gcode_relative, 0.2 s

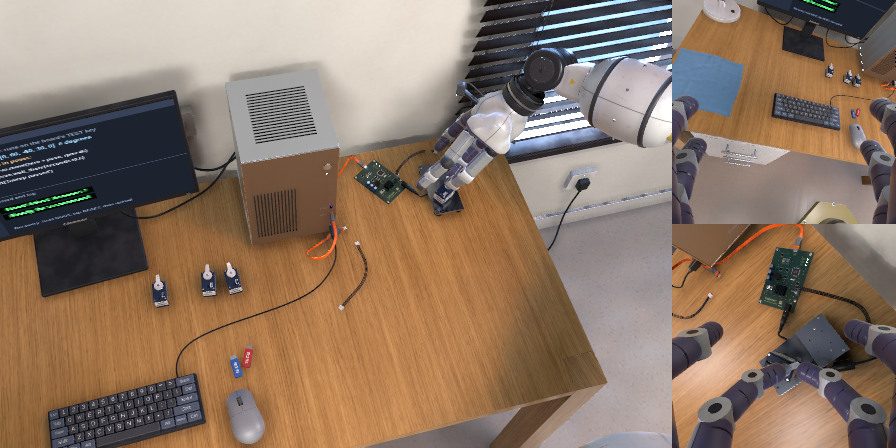R 753 -674 85, 25 48 -84, 39 -84 -36, 146, tips 29 -86 235, 29 85 235, -29 29 235, -29 -10 233. L 698 457 354, 60 -47 -65, -38 -88 29, 202, tips 29 117 235, 29 -117 235, -29 -117 235, -29 117 235. Camera 264 196 1451, 35 -37 -86, -69 -72 3

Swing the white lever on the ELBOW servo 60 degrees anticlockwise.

T1 G91 G1 X0.2 Y2.2 Z0.0 A0.2 B-0.3 C6.1 S145.4
T2 G91 G1 X0.1 Y-0.2 Z0.0
